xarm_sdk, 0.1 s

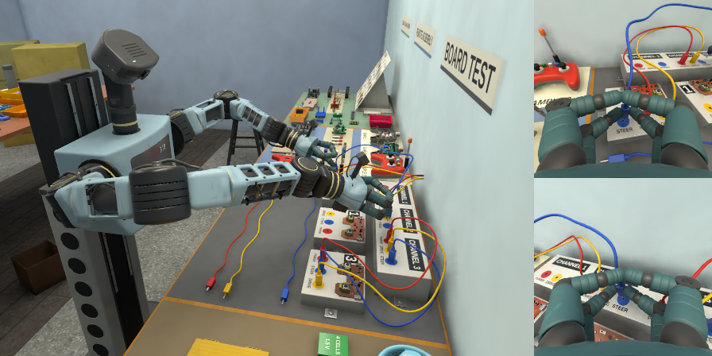R 712 -30 125, 88 32 -35, 33 -94 -5, 0, tips 19 -4 109, 19 8 109, -19 7 127, -19 -15 131. L 577 252 94, 92 -18 -36, -18 -98 3, 0, tips 19 4 109, 19 -8 109, -19 -7 127, -19 16 131. Base. Camera 612 -814 539, -21 88 -43, 97 22 -1
right.set_servo_cartesian([711.9, -30.2, 125.5, -172.5, -69.1, 12.2])
right.set_gripper_position(0)
right.move_thumb(18.6, -4.2, 109.3)
right.move_index(18.6, 8.2, 109.1)
right.move_middle(-18.6, 7.4, 127.1)
right.move_ring(-18.6, -15.3, 130.7)
left.set_servo_cartesian([576.8, 251.9, 94.3, 174.7, -69.1, -5.5])
left.set_gripper_position(0)
left.move_thumb(18.6, 4.3, 109.3)
left.move_index(18.6, -8.0, 109.2)
left.move_middle(-18.6, -6.9, 127.0)
left.move_ring(-18.6, 15.7, 130.8)
base.move(0.0, 0.0, 0.0)

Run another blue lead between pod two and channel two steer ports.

right.set_servo_cartesian([711.9, -30.3, 115.8, -171.6, -69.2, 11.5])
right.move_thumb(18.6, -3.1, 107.6)
right.move_index(18.6, 5.2, 107.3)
right.move_middle(-18.6, -6.0, 119.6)
right.move_ring(-18.6, -1.6, 125.0)
left.set_servo_cartesian([577.7, 252.7, 85.4, 174.4, -69.1, -5.1])
left.move_thumb(18.6, 3.2, 107.9)
left.move_index(18.6, -5.5, 107.7)
left.move_middle(-18.6, 6.5, 119.5)
left.move_ring(-18.6, 1.9, 125.2)
base.move(0.1, -0.1, 0.0)
